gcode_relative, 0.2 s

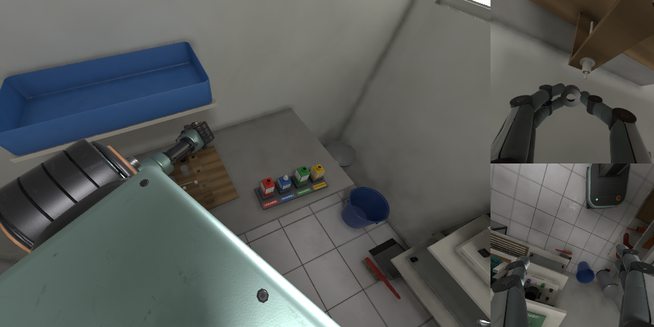R 375 -403 368, 0 0 -100, 0 100 0, 126, tips 0 -75 146, 12 74 147, -12 74 147. L 430 675 178, 12 77 -63, -99 5 -12, 20, tips 0 19 145, 12 -18 146, -12 -19 146. Base. Head 40 55. Camera 109 47 875, 44 37 -82, 64 -77 0

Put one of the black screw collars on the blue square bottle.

T2 G91 G1 X24.3 Y-47.0 Z3.8 A-1.5 B-0.1 C0.3 S5.8
